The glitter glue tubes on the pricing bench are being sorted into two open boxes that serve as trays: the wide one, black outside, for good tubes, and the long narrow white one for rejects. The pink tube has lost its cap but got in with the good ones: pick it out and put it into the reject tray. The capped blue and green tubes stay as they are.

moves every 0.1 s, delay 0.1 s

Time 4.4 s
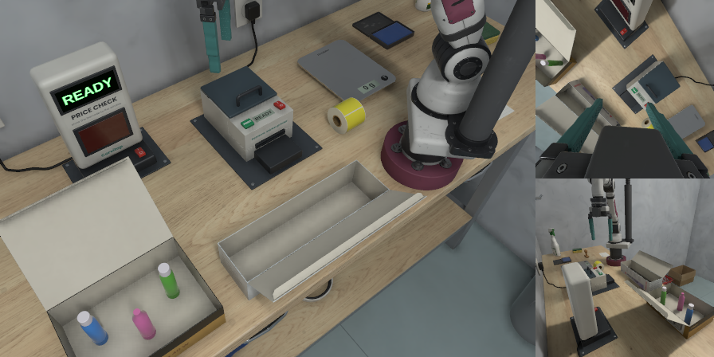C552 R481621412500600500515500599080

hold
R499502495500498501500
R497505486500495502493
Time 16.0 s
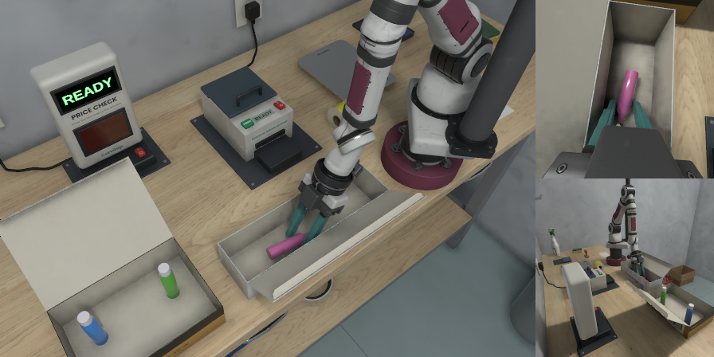C552 R515694361466591474439500579028

R500500500500500500497
hold
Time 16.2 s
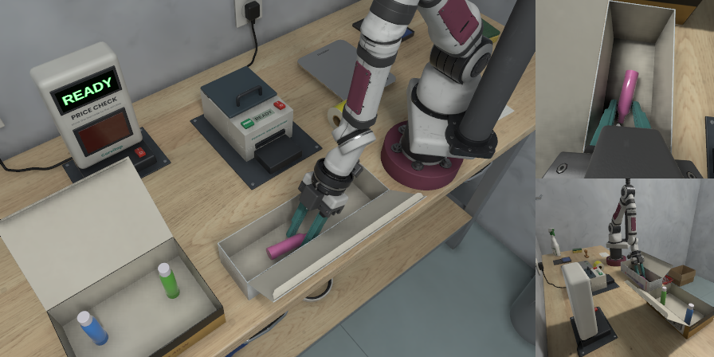C552 R515694361466591474439500580028

R500499500500500500497
hold
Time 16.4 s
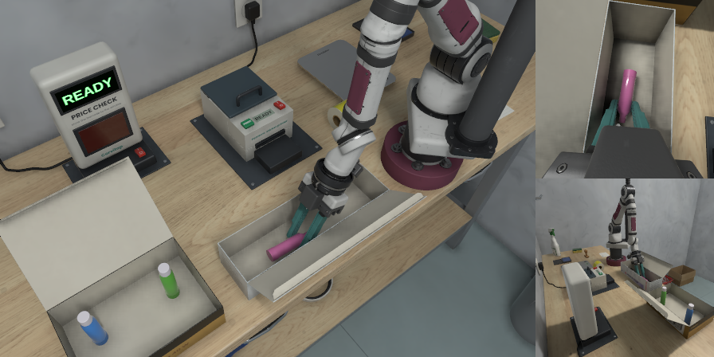C552 R515694361466591474439500580024

hold
R501500500500500500497
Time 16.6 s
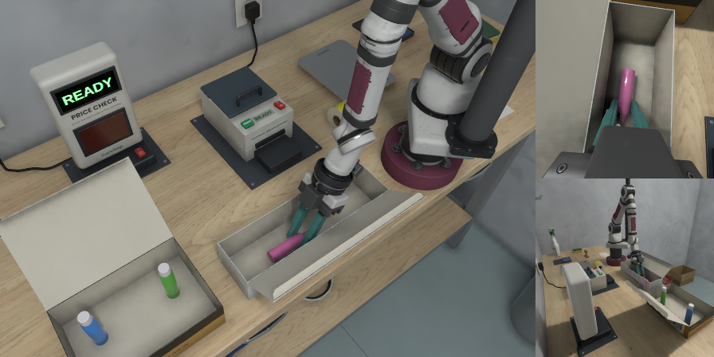C552 R515693361466591474439500580023

hold
R500500500
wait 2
R501493500
R501487501501500499500
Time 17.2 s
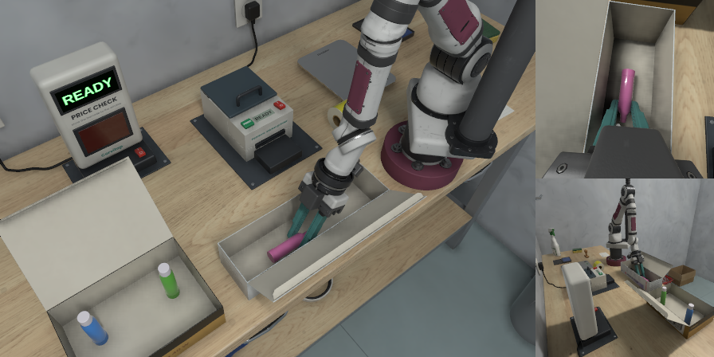C552 R515693361466591474439500580023

R502486502504500495500
R504488503507500491500
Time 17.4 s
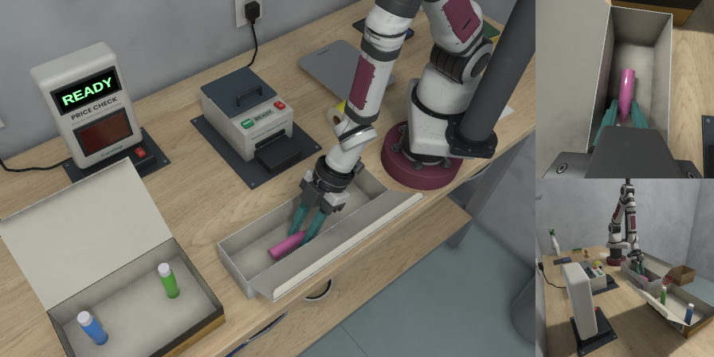C552 R515690362468591475439500579023

R505490504509500488500
R505492504509500487500
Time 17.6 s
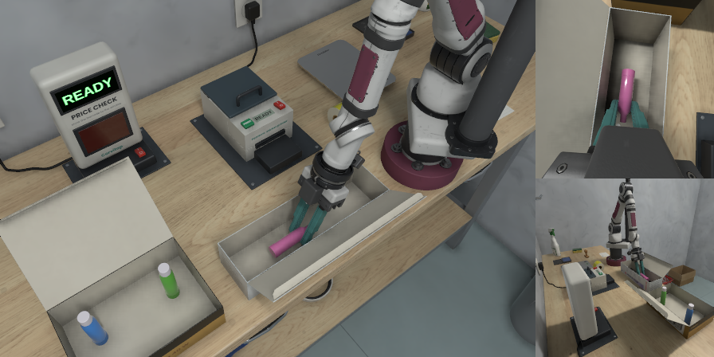C552 R516688362475595481439500579023

R505493504510500487500
R506494505510500487500
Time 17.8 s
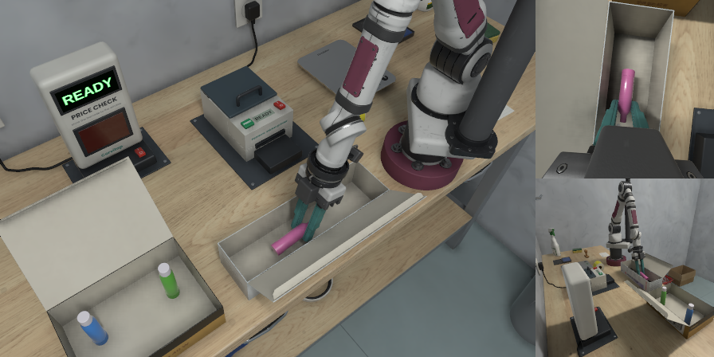C552 R517686363481597485439500579023

R506494505510500487500
R506494505510500487500
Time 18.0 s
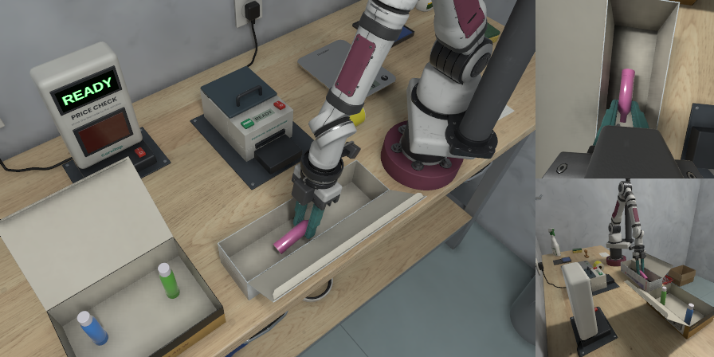C552 R518685364491599493439500579023

R506494505510500487500
R506495505510500487500
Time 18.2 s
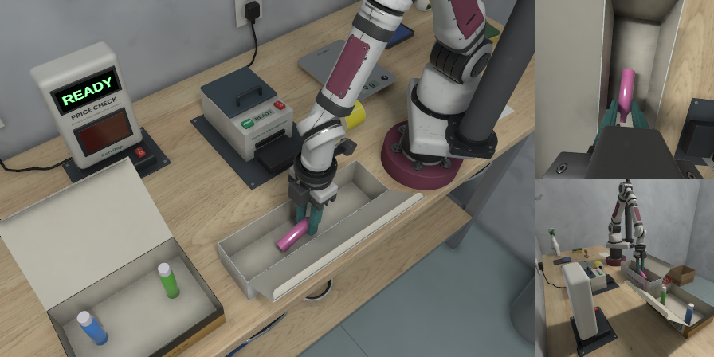C552 R519683365502600502439500579023

R506494505510500487500
R506494505510501487500
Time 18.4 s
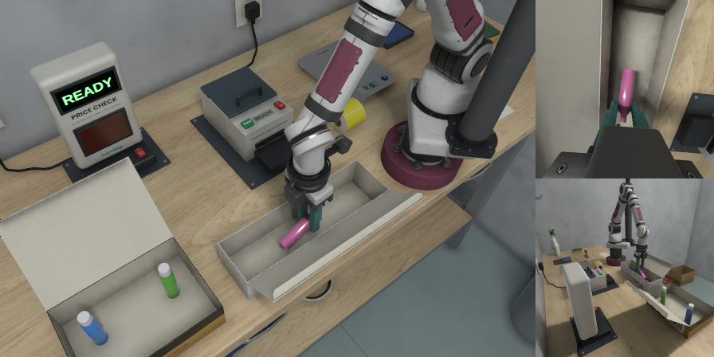C552 R520682366509599507439500579023

R506494505510501487500
R506494505510500487500
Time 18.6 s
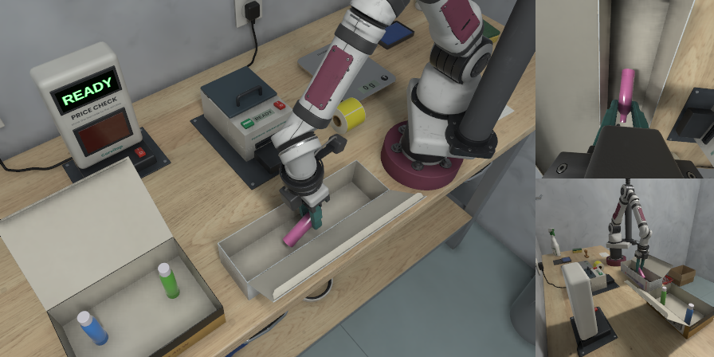C552 R521681367518597514439500580023

R507494505510500487500
R507494505510500487500
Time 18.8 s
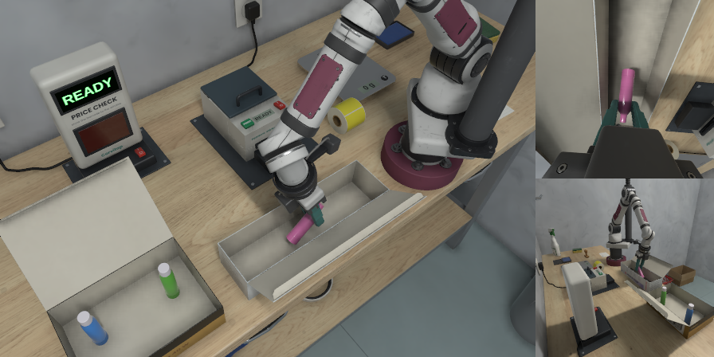C552 R523679368530593523439500580023

R507494505510500487500
R507494506509500487500
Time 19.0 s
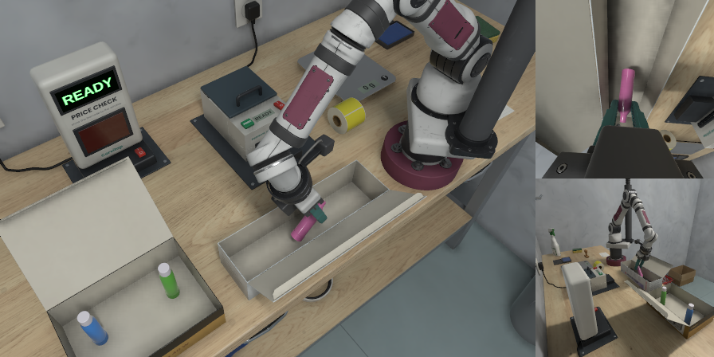C552 R524678369538588529439500580023

R507494506509501487500
R507494506510501487500
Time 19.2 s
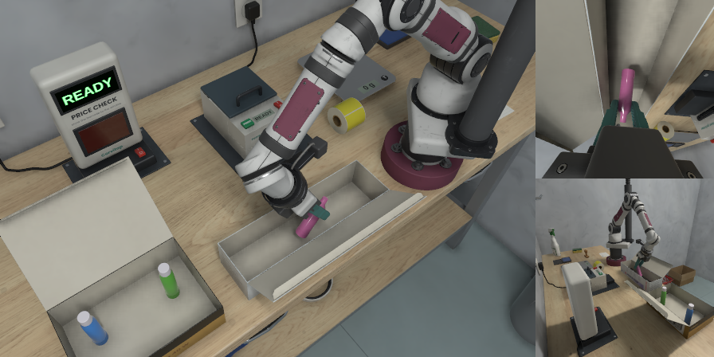C552 R525677370544583533439500580023

R507494505510500487500
R507494506510500487500
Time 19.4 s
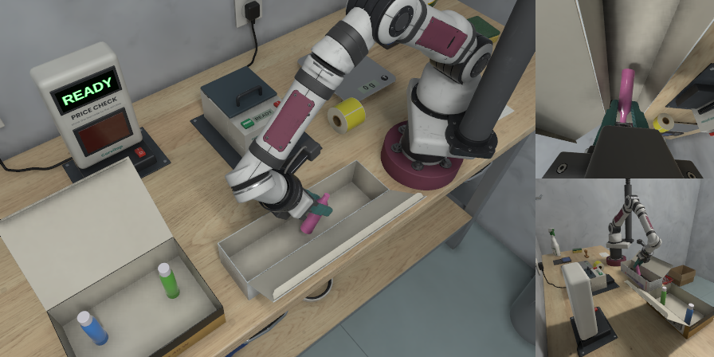C552 R527676372553574540440500580023

R508494507510500487500
R508495507510500487500
